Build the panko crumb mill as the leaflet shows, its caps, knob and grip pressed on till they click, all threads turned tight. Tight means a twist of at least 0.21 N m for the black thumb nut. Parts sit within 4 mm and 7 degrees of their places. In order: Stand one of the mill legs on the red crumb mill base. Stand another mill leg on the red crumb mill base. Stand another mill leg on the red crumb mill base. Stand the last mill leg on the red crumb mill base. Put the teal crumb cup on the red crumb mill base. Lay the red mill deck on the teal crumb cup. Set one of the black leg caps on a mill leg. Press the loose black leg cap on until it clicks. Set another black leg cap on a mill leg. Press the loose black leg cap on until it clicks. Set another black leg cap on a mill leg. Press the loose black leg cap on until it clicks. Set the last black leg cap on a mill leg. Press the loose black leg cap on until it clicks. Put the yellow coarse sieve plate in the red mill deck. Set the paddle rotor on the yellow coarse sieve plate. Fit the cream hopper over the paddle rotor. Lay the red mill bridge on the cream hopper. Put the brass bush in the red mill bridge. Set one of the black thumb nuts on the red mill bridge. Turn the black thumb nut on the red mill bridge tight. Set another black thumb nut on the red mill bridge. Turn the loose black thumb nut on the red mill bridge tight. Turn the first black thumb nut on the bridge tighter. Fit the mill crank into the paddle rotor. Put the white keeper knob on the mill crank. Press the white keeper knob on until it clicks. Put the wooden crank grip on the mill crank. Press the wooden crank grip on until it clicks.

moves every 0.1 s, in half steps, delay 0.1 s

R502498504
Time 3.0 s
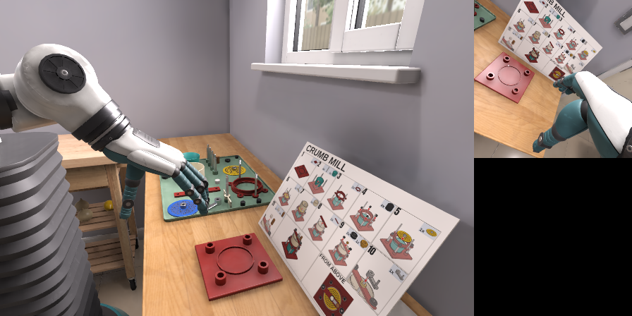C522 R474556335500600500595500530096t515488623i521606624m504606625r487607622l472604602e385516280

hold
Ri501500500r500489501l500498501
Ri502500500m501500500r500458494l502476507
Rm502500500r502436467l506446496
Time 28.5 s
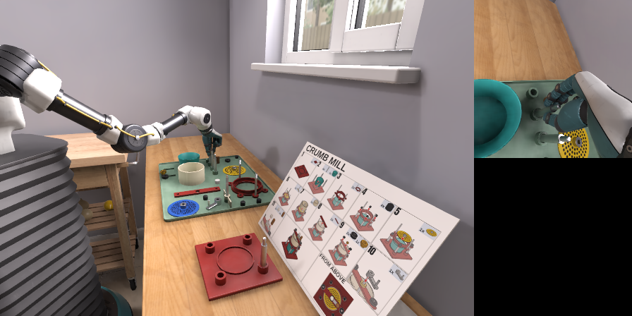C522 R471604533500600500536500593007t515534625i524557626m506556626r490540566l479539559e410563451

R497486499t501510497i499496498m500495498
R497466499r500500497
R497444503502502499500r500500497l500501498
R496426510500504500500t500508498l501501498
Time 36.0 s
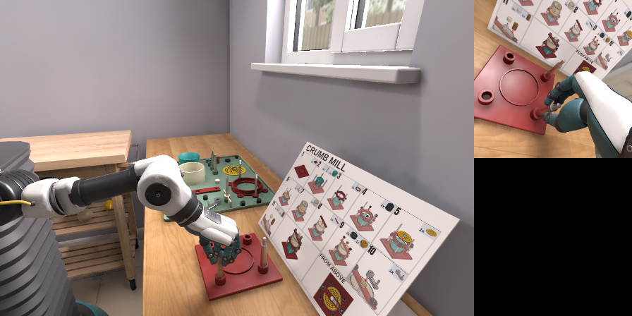C522 R494602356500600501599500514012t515533625i524560625m506558626r490542558l478541552e390562353

Rt500493499i500507500m500510499r500498504l501497503
Rm500506500r500498504l501498504
Rm500501500r500498503l500500502
Ri499500500r500499503l500500502
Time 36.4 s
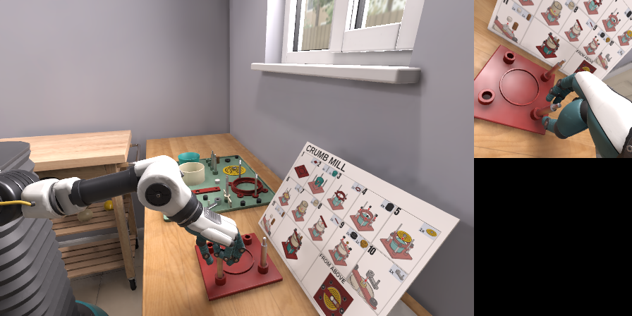C522 R494602356500600501599499514027t515526624i524567625m506568625r490539562l478540556e390562353

R498492501r500500502l500500502
R498472501t500501500r500500502
R498450505l500500502
R497430519499498498500r500501502
R497426538l500500502
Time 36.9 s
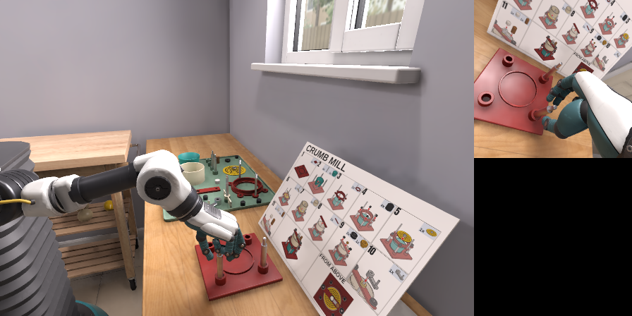C522 R494596357501600501599499514026t515526624i523568625m506568625r490539565l478539558e391561353

R497442571500494500500
R497464597500490500500
R497480607498488501500
R498482609498490501500
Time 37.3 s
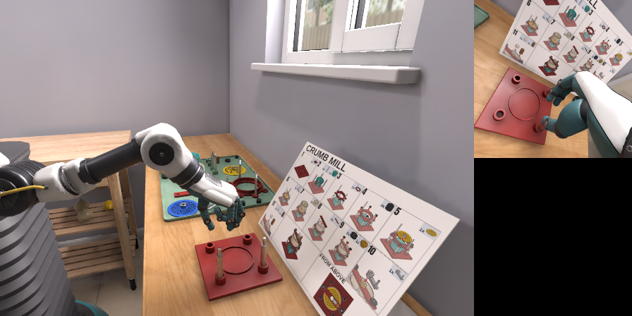C522 R494587372501600501598499519026t515527624i523568625m506568625r490540566l478539560e393559365

R496482610500490500500
R495482608500490500500
R496482606500490500500
R498482603500490500500
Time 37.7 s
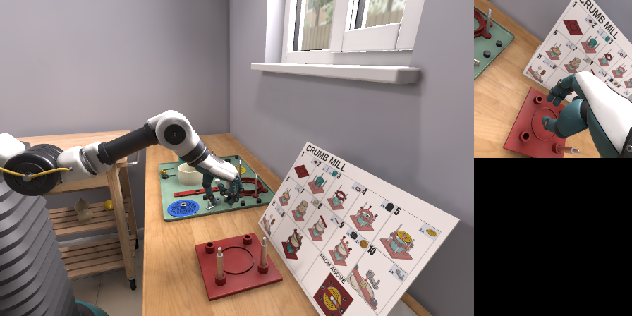C522 R494584394500600500596500526026t515527624i523568625m506568625r490540566l478539560e394554379

R497486586500492500500
R497488564500494500500
R497492534500496500500
R496494512
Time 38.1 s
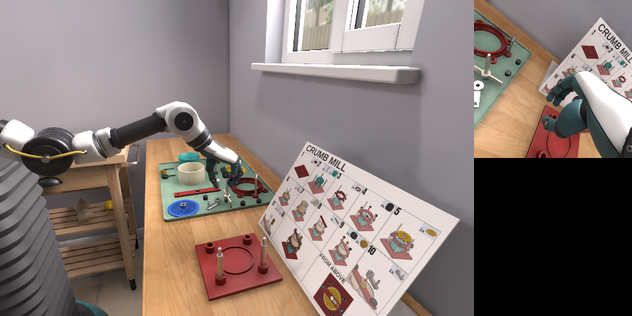C522 R494581410500600500595500532026t515527624i523568625m506568625r490540566l478539560e395549387

hold
hold
B501501503
B504502514
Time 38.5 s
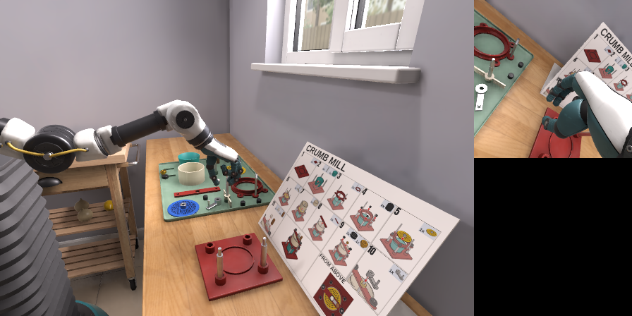C522 R494581411500600500595500532026t515527624i523568625m506568625r490540566l478539560e395549387

B508505528
B512508542
B516510554
B519512564
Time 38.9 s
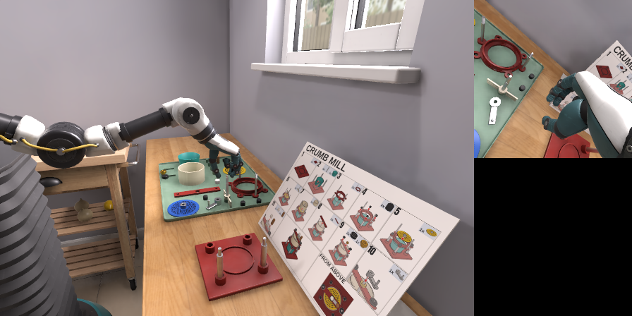C522 R494581432500600500591500541026t515527624i523568625m506568625r490540566l478539560e399549402

B520513569
B520514571
B520514571
B519513567
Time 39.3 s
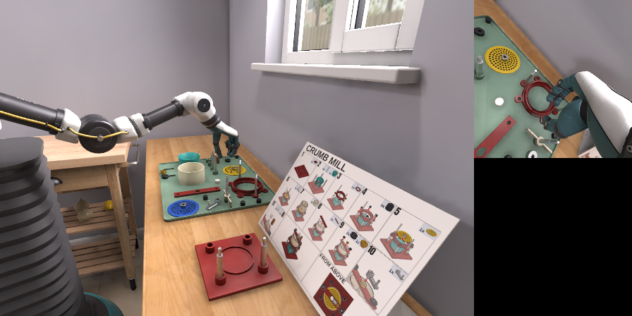C522 R490582480500600500580500559026t515527624i523568625m506568625r490540566l478539560e403549430

B517511560
B514509550
B511507537
B507504523
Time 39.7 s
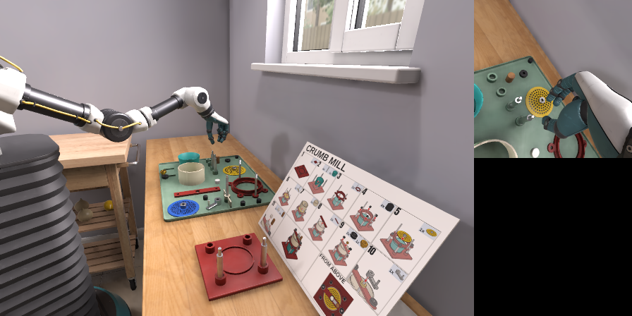C522 R479582517500600500569500572026t515527624i523568625m506568625r490540566l478539560e402549450

hold
hold
R497500497t500498500i500502500m500502500 B500500500
R496520500
